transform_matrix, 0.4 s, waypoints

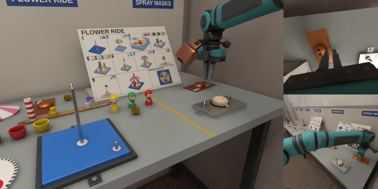R 891 -286 52, 0 0 -100, -98 -19 0, 14. Camera 347 283 263, 85 -39 -36, -43 -90 -3
matrix: 0.186 -0.983 0.001 0.891 -0.983 -0.186 0.002 -0.286 -0.002 -0.001 -1.000 0.052; gripper: 0.014

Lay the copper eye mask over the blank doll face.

matrix: 0.186 -0.983 0.000 0.891 -0.983 -0.186 0.002 -0.285 -0.002 -0.001 -1.000 0.025
